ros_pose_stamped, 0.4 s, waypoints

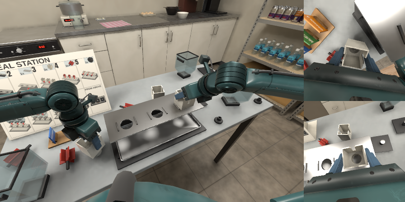R 480 -218 160, 65 17 -74, 26 -97 0, 61. L 386 155 74, 0 1 -100, -62 -79 0, 61. Base. Camera 112 -15 483, 73 -13 -67, -18 -98 0
right_pose: {position: {x: 0.4804, y: -0.2181, z: 0.1597}, orientation: {x: -0.925, y: -0.121, z: -0.357, w: 0.045}}
right_gripper: {position: 0.0614}
left_pose: {position: {x: 0.3864, y: 0.1548, z: 0.0739}, orientation: {x: -0.946, y: 0.325, z: 0.003, w: 0.003}}
left_gripper: {position: 0.0613}
base: {forward: 0.0000, left: 0.0000, turn_left: 0.000}

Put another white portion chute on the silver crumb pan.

right_pose: {position: {x: 0.4803, y: -0.2183, z: 0.1566}, orientation: {x: -0.925, y: -0.121, z: -0.357, w: 0.045}}
right_gripper: {position: 0.0570}
left_pose: {position: {x: 0.3864, y: 0.1548, z: 0.0758}, orientation: {x: -0.946, y: 0.325, z: 0.001, w: 0.003}}
left_gripper: {position: 0.0508}
